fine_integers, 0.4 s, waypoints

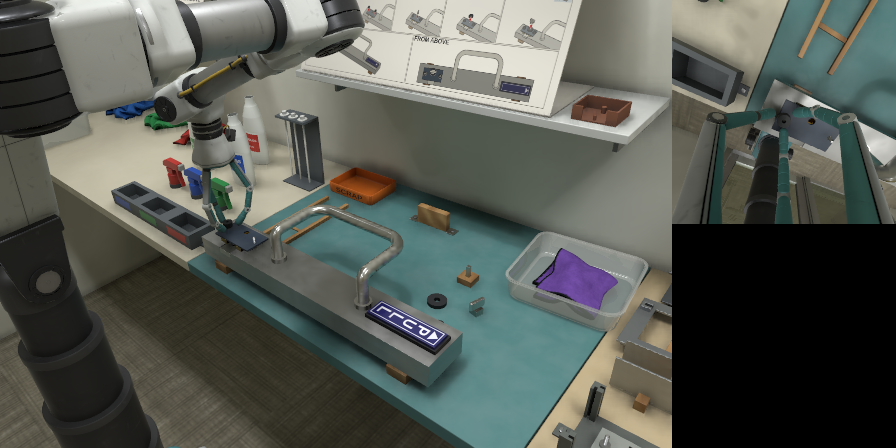R 408 99 93, 0 0 -100, -10 -99 0, 30, tips 0 -21 199, 19 11 199, -19 11 199. Base. Camera -146 -763 672, 61 59 -52, 66 -75 -8
40768,9873,9310,-31370,1585,14,3046,0,-2131,19902,1892,1079,19902,-1911,1052,19908,0,0,0

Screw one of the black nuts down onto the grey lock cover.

40741,9858,9224,-31369,1607,17,1804,0,-1509,19893,1005,617,19838,-1205,713,19858,1,7,-3
